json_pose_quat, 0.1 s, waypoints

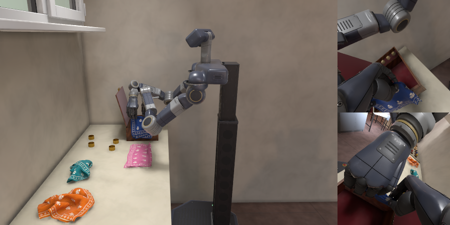R 506 -113 976, 0 2 -100, -14 99 2, 0, tips 16 34 123, 21 47 125, 5 44 124, -12 47 121, -28 49 109. L 409 -136 975, 0 0 -100, -14 99 0, 0, tips 17 -43 121, 21 -57 124, 4 -47 125, -13 -47 121, -27 -49 109. Base. Camera 63 1578 1542, 12 -95 -29, -99 -12 0
{"right": {"position": [0.506, -0.113, 0.976], "rotation": [0.001, 0.071, -0.997, -0.008], "gripper": 0.000, "thumb": [0.016, 0.034, 0.123], "index": [0.021, 0.047, 0.125], "middle": [0.005, 0.044, 0.124], "ring": [-0.012, 0.047, 0.121], "little": [-0.028, 0.049, 0.109]}, "left": {"position": [0.409, -0.136, 0.975], "rotation": [0.000, 0.071, -0.997, 0.002], "gripper": 0.000, "thumb": [0.017, -0.043, 0.121], "index": [0.021, -0.057, 0.124], "middle": [0.004, -0.047, 0.125], "ring": [-0.013, -0.047, 0.121], "little": [-0.027, -0.049, 0.109]}, "base": [0.000, 0.000, 0.000]}

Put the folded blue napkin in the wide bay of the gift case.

{"right": {"position": [0.509, -0.129, 0.968], "rotation": [0.001, 0.080, -0.997, -0.006], "thumb": [0.020, 0.068, 0.106], "index": [0.018, 0.026, 0.114], "middle": [0.005, 0.035, 0.119], "little": [-0.027, 0.049, 0.109]}, "left": {"position": [0.411, -0.151, 0.967], "rotation": [-0.001, 0.077, -0.997, 0.004], "thumb": [0.020, -0.070, 0.106], "index": [0.020, -0.040, 0.117], "middle": [0.005, -0.036, 0.119], "ring": [-0.013, -0.046, 0.121], "little": [-0.028, -0.050, 0.109]}}
